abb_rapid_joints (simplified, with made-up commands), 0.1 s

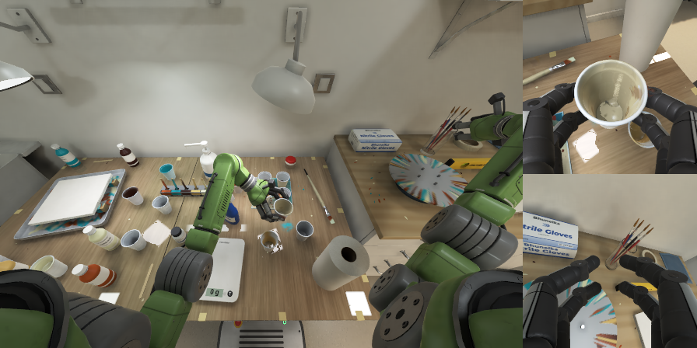R joints 50 36 62 25 46 -79 56, 625 -702 422, 79 -36 -50, -10 -88 47, 22, tips 18 -19 146, 18 19 146, -18 19 146, -18 -19 146. L joints -12 -14 85 34 102 -135 55, 438 -74 191, -27 -71 -65, -93 37 -2, 49, tips 18 33 146, 18 -32 146, -18 -30 146, -18 30 146. Torso joints 660. Base. Head 0 48. Camera 112 -2 755, 67 0 -74, 0 -100 0
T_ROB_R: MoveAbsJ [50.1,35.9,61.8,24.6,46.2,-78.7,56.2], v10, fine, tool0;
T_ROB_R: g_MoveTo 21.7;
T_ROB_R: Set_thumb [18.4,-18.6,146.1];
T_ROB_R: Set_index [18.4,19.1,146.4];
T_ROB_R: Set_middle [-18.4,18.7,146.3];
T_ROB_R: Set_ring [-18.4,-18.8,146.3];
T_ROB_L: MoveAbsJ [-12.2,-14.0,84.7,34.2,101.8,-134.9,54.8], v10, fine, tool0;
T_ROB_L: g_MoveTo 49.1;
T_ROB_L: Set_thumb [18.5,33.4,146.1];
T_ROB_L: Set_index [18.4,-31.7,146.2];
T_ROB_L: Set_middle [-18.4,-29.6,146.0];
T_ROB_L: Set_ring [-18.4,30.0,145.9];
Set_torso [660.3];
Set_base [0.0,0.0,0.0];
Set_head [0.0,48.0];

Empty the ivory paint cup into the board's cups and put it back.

T_ROB_R: MoveAbsJ [50.1,36.5,61.8,24.3,46.3,-79.2,56.6], v30, fine, tool0;
T_ROB_R: g_MoveTo 21.5;
T_ROB_R: Set_thumb [18.4,-18.4,146.0];
T_ROB_R: Set_index [18.4,18.6,146.1];
T_ROB_R: Set_middle [-18.4,19.1,146.3];
T_ROB_R: Set_ring [-18.4,-18.9,146.3];
T_ROB_L: MoveAbsJ [-14.8,-20.9,87.9,38.3,108.0,-137.6,58.0], v300, fine, tool0;
T_ROB_L: g_MoveTo 34.1;
T_ROB_L: Set_thumb [18.4,29.8,145.3];
T_ROB_L: Set_index [18.4,-25.3,144.6];
T_ROB_L: Set_middle [-18.4,-25.8,145.1];
T_ROB_L: Set_ring [-18.4,25.9,145.0];
Set_torso [655.5];
Set_base [0.0,-0.1,0.0];
